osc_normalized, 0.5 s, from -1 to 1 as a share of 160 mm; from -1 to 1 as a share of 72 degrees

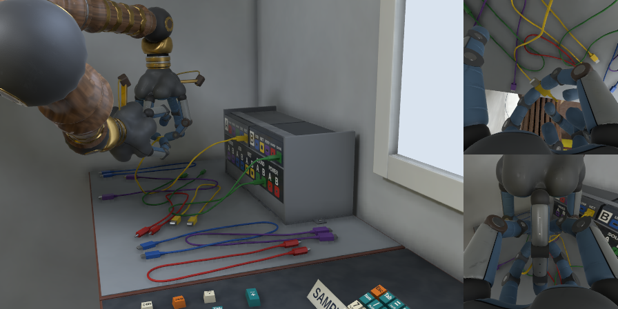R 605 106 996, 54 82 -17, 52 -49 -70, 44, tips 0 -32 179, 32 0 179, 0 32 179, -32 0 179. L 632 148 963, 0 0 -100, 83 -55 0, 10, tips 0 14 162, 116 0 177, 0 -15 162, -116 0 178. Base. Camera 460 -1056 1209, 27 93 -23, 96 -29 -3

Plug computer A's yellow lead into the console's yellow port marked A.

[0.057, 0.087, -0.140, 0.000, 0.000, 0.000, 0.73, 0.000, 0.050, 0.000, -0.055, 0.000, -0.001, 0.000, -0.046, 0.001, 0.055, 0.000, -0.001, -0.002, -0.003, 0.002, 0.000, 0.000, 0.000, 1.00, 0.000, 0.000, 0.000, 0.000, 0.000, 0.000, 0.000, 0.000, 0.000, 0.000, 0.000, 0.000, 0.000, 0.000, 0.000]
